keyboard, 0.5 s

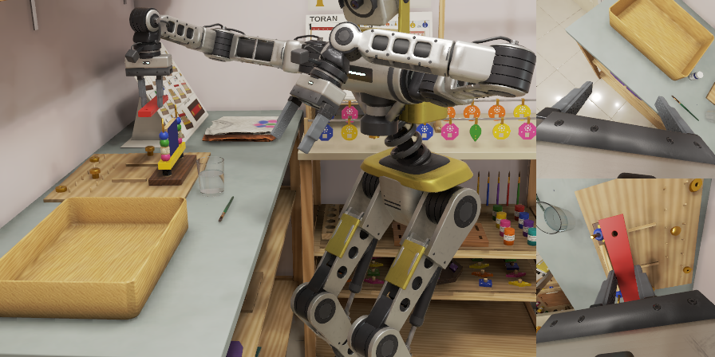R -313 387 1864, 0 100 0, -100 0 8, 31. L 30 355 1335, -54 81 -24, -40 0 92, 110. Base. Camera 591, -1 31 95, 100 4 0

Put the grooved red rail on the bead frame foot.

R> d14 f1 s2 x31
